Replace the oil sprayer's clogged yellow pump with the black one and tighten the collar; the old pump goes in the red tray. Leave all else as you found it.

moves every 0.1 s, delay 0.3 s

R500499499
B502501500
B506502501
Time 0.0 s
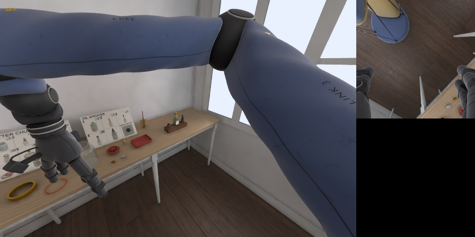C526 R425585312500600499405500531152t500408677i515590678m485590678e531493333

B512504501
B519507502
B525509503
B531511503
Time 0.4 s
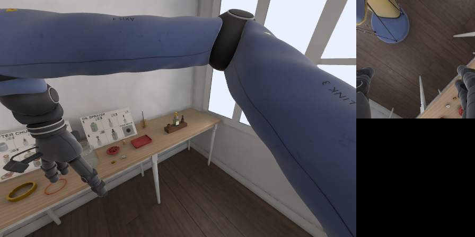C526 R425584312500600500405500531152t500408677i515590678m485590678e531493333

B536513504
B541515504
B545516505
R500499498 B549518505
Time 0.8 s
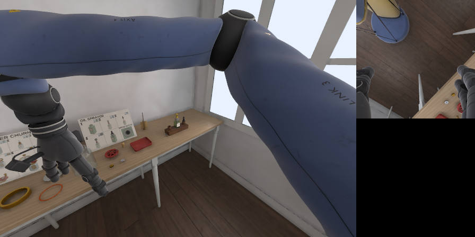C526 R425585312500600499405500531152t500408677i515590678m485590678e531493332

B553519506
B555520506
B557521506
B558521506
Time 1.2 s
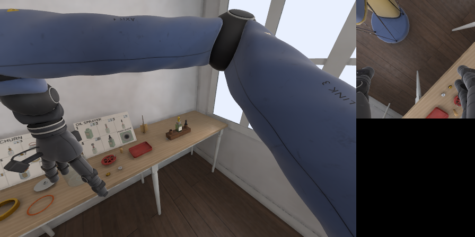C526 R425584312500600500405500531152t500408677i515590678m485590678e531493331

B558521506
B558521506
B557521506
B556520506
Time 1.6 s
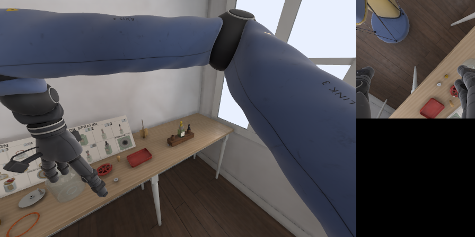C526 R425585312500600499405500531152t500408677i515590678m485590678e531493330

B553519506
B550518505
B545516505
B541514504
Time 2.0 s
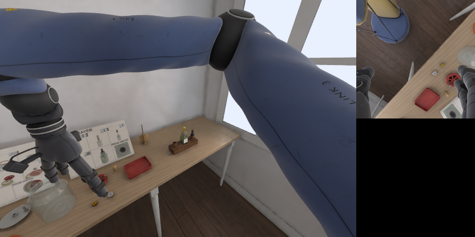C526 R425585311500600499405500531152t500408677i515590678m485590678e531493330

B536513504
B531511503
B526509503
B519507502
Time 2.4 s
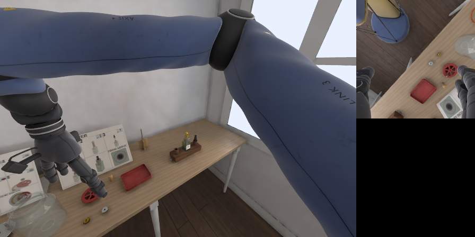C526 R425585311500600499405500531152t500408677i515590678m485590678e531492330

B513505501
hold
hold
hold
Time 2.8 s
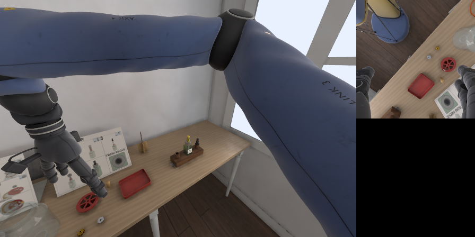C526 R425585311500600499405500531152t500408677i515590678m485590678e531492331

hold
hold
hold
hold
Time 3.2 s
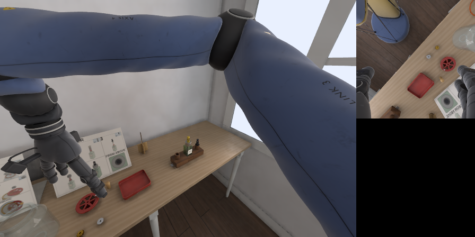C526 R425584311500600500405500531152t500408677i515590678m485590678e531492333

hold
R504500503500502500500t500501500i500499500m500499500e508492497
R510502510500504500500t500510500i500490500m500490500e515482492
R517505520500507500500t500512500i500488500m500488500e524475489
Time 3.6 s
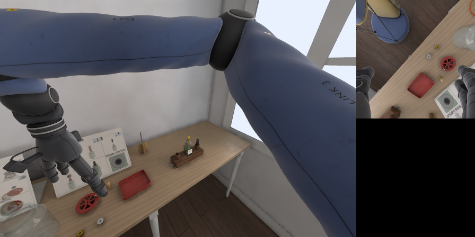C526 R425585312500600499405500531152t500408677i515590678m485590678e531493333

R523507527500509500500t500511500i500489500m500489500e528473487
R527507532500510501500t500508499i500490499m500490499e530469483
R527507532500511501500t500507500i500489500m500489500e529476486
R527507533500511501500t500506500i500489500m500489500e527492497
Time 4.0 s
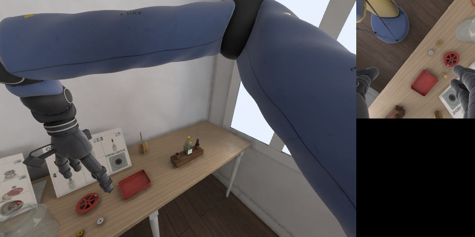C526 R430587318500600499408501538139t500418677i515580679m485580679e536486330

R527508533500511500500t500506500i500489500m500489500
R527508534501511500500t500507500i500489500m500489500
R527509534501511500500t500507500i500489500m500489500
R527508532501511500500t500508500i500489500m500489500
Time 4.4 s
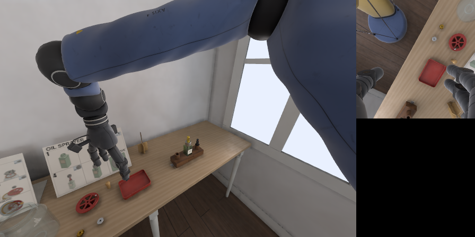C526 R441590333500600499415500552118t500427677i515567678m485567678e547477325

R527508532501511500500t500509500i500489500m500489500e522508506
R526508532501511499500t500509500i500488500m500488500e520507505
R526508533500511499500t500509500i500495500m500495500e519509505
R526509533500511500500t500509500i500495500m500495500e519511506
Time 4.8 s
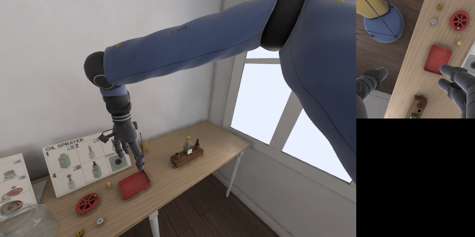C526 R453594347499600499424500565096t500435677i515554678m485554678e557482329

R526508534501511500500t500509500i500497500m500497500e519510505
R527508533501511500500t500510500e518510505
R527508533501511499500t500505499i500494499m500494499
R526508533501511499500i500499500m500499500
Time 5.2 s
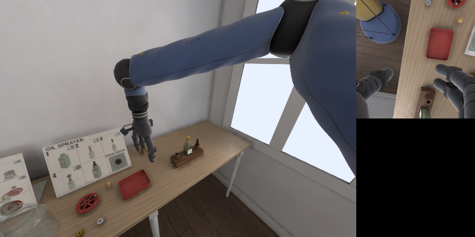C526 R464598361499600499436500577077t500446677i515546678m485546678e566485331

R525508533501511500500t500506499i500495499m500495499
R525509533501511500500t500502500i500502500m500502500e513511505
R527508533501511499500i500501500m500501500e511509504
R526507533501511499500e510510504
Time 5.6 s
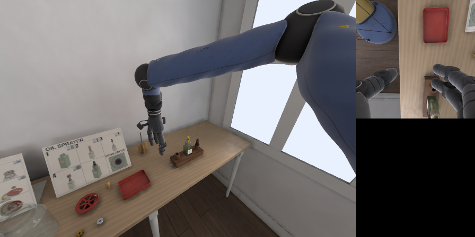C526 R476602376499600499449500586067t500453676i515542678m485542678e573489333

R526508533501511500500e509512505
R526509533501511500500
R526508533501511499500
R526508533501511499500
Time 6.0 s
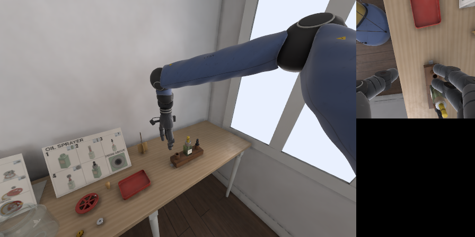C526 R487606391499600499464500593065t500455676i515543678m485543678e578494335

R525508534501511500500e503512506
R525508533501511500500
R525508533501511499500
R526509533501511499500
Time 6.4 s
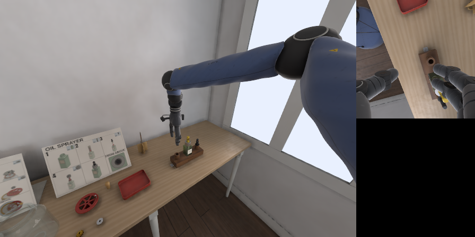C526 R499610405500600499480500598065t500455676i515543678m485543678e581499337

R525509533501511500500
R525507532501511500500e496514507
R523507530501510499500e492513507
R517505523501507499500e492511506
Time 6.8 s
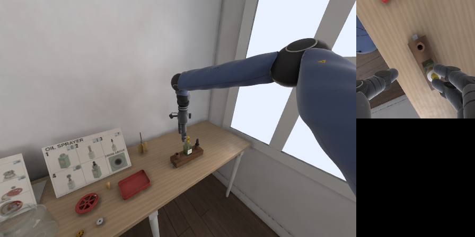C526 R510614420500600499496501600065t500455676i515543678m485543678e582504339

R511503515501505499500
R504500506
R500499501
hold
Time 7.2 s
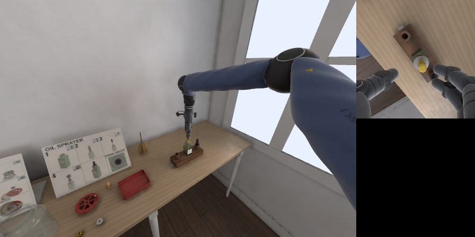C526 R519617431500600499509501600065t500455676i515543678m485543678e581509342

hold
hold
hold
R498499499
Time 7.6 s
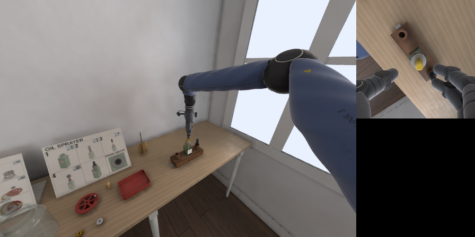C526 R520617432500600500510500599065t500455676i515543678m485543678e580510342

R497498499
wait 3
R499505499t500502500i500499500m500499500
R499511499t500508499i500494499m500494499
R499519500t500503500i500498500m500498500
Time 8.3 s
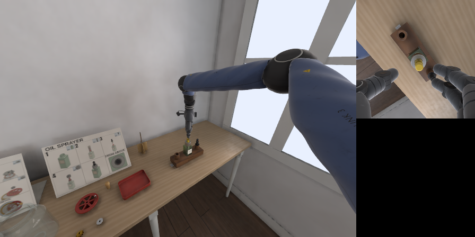C526 R519617432500600500510500599065t500455676i515543678m485543678e580510342

R499524501t500510499i500492499m500492499
R498528501t500498501i500501501m500501501
R498529500e498519507
R498528500
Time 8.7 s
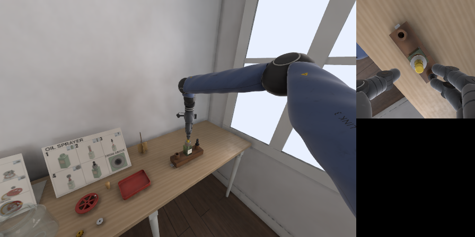C526 R520622433500600500510500599057t500460676i515540677m485540677e580513343

R498526500
R499521500
R499514500
R499507500
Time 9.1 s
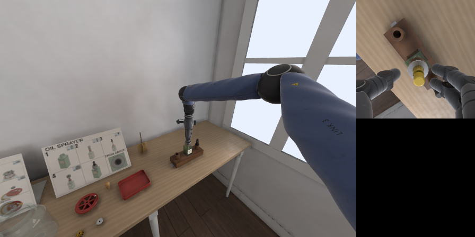C526 R519634433500600500510500599058t500459677i515540678m485540678e580520346

hold
hold
hold
hold
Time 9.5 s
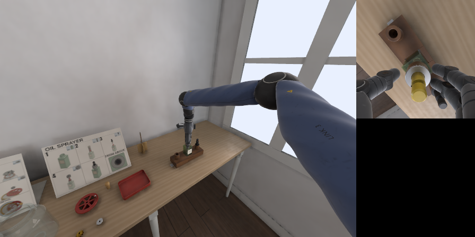C526 R519642434500600500510500599059t500459677i515540678m485540678e580525347

Rt500504500i500495500m500495500
Rt500507499i500494499m500494499
R499498499t500503500i500497500m500497500
Rt500509498i500493499m500493499
Rt500504500i500496500m500496500
Rt500506500i500494500m500494500
